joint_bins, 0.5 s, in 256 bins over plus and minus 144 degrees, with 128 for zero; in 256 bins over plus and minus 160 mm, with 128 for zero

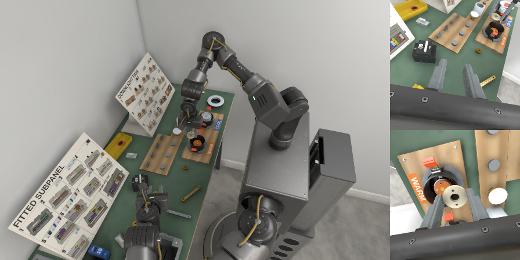R joints 114 32 -113 129 -70 9 93, 424 -216 97, 1 0 -100, 100 3 1, 41. L joints 83 63 -84 135 -35 -4 -90, 449 145 160, 30 -78 -54, -93 -36 0, 30. Torso joints 707. Base. Camera 148 536 1024, 21 -63 -75, -95 -30 -2

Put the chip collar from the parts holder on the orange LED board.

128 129 128 132 128 127 131 90 128 128 128 128 128 128 128 69 128 128 128 128
